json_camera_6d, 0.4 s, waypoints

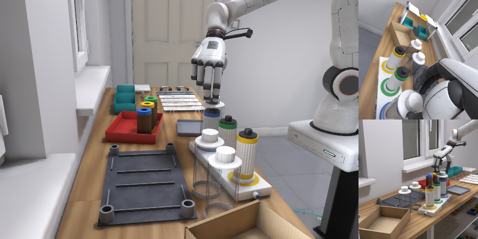R 119 -84 1017, -4 94 33, -27 31 -91, 56, tips 21 28 176, 34 105 178, 9 105 178, -14 57 94, -31 55 85. Base. Camera 484, 3 -94 -33
{"arm": {"position": [0.119, -0.084, 1.017], "rotation": [0.962, 0.124, -0.243, -0.271, 0.312, -0.911], "gripper": 0.056, "thumb": [0.021, 0.028, 0.176], "index": [0.034, 0.105, 0.178], "middle": [0.009, 0.105, 0.178], "ring": [-0.014, 0.057, 0.094], "little": [-0.031, 0.055, 0.085]}, "base": [0.000, 0.000, 0.000]}

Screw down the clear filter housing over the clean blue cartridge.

{"arm": {"position": [0.119, -0.082, 1.017], "rotation": [0.907, -0.124, 0.402, 0.420, 0.312, -0.852], "gripper": 0.056, "thumb": [0.021, 0.028, 0.176], "index": [0.034, 0.105, 0.178], "middle": [0.009, 0.104, 0.178], "ring": [-0.014, 0.057, 0.093], "little": [-0.030, 0.055, 0.085]}, "base": [0.000, -0.001, 0.000]}
